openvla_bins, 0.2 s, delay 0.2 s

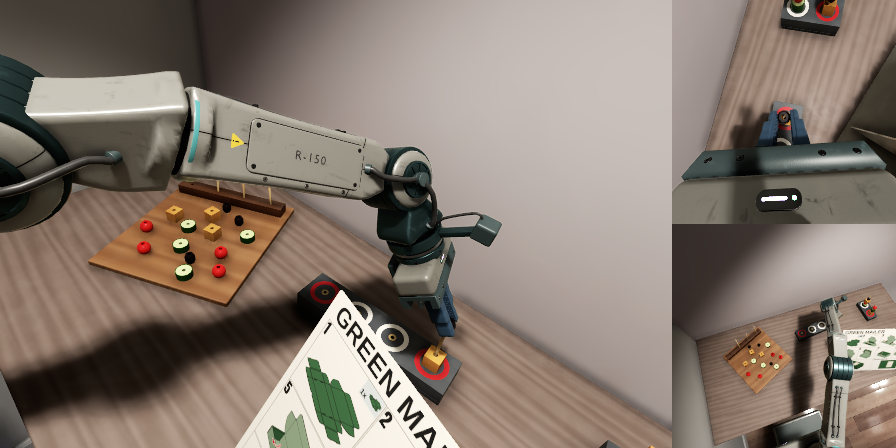R 153 134 524, 39 83 39, -40 54 -74, 17. Base. Camera 547, 8 -79 -61

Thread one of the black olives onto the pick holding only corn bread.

127 137 135 128 128 128 33 128 128 128
